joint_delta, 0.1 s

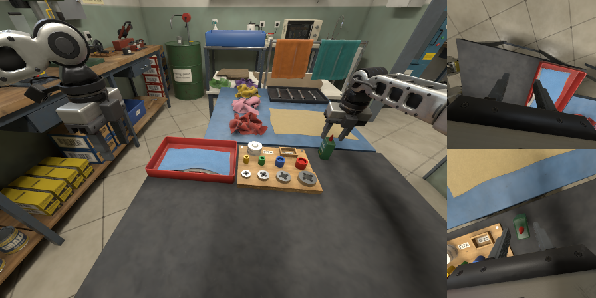R joints 91 38 -95 44 -90 77 19, 624 -389 95, 19 -4 -98, -23 -97 0, 47. L joints 104 54 -90 102 100 -99 -48, 437 253 193, 0 -1 -100, 99 -10 0, 50. Torso joints 375. Base. Head 0 39. Camera 126 0 439, 78 0 -63, 0 -100 0

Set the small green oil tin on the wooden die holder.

R477495500490499477499500 B500500500 E501500
